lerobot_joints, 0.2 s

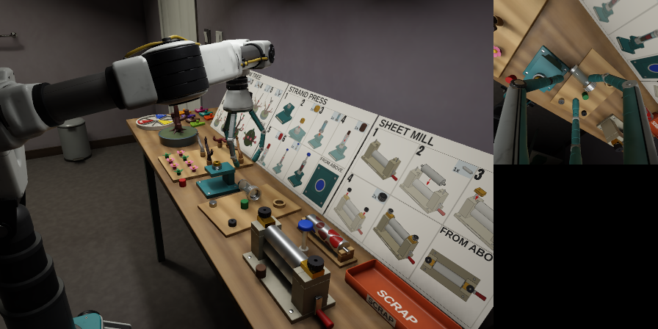R joints 109 19 -103 70 -79 91 -60, 625 -43 114, 1 -11 -99, 32 -94 11, 58, tips 0 -35 199, 31 18 199, -31 18 199. Torso joints 299. Base. Camera 305 -928 533, 32 85 -42, 93 -36 0
{"j1.pos": 108.8, "j2.pos": 19.1, "j3.pos": -103.5, "j4.pos": 69.7, "j5.pos": -79.2, "j6.pos": 90.8, "j7.pos": -59.8, "grip.pos": 33, "thumb_x.pos": 0.0, "thumb_y.pos": -34.9, "thumb_z.pos": 199.0, "index_x.pos": 30.9, "index_y.pos": 18.2, "index_z.pos": 199.1, "middle_x.pos": -30.7, "middle_y.pos": 17.8, "middle_z.pos": 199.0, "t1.pos": 299.2, "forward.pos": 0.0, "left.pos": 0.0, "turn_left.pos": 0.0}

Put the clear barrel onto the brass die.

{"j1.pos": 107.3, "j2.pos": 19.0, "j3.pos": -102.3, "j4.pos": 68.2, "j5.pos": -81.4, "j6.pos": 91.8, "j7.pos": -96.1, "grip.pos": 33, "thumb_x.pos": 0.0, "thumb_y.pos": -34.9, "thumb_z.pos": 199.0, "index_x.pos": 30.8, "index_y.pos": 18.2, "index_z.pos": 199.1, "middle_x.pos": -30.5, "middle_y.pos": 17.7, "middle_z.pos": 199.0, "t1.pos": 299.2, "forward.pos": 0.0, "left.pos": 0.1, "turn_left.pos": 0.0}
